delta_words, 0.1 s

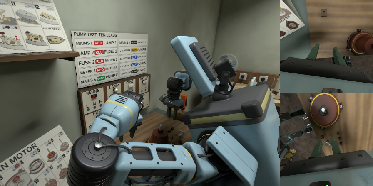R 197 445 832, 0 100 0, -68 0 73, 29. L -58 431 610, -14 97 21, 84 0 54, 46. Base. Camera 651, 0 33 94, 100 -1 0

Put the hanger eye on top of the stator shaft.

R right 24 down 7 away 17 ccw 21 L right 0 tipaway 0 B500500500
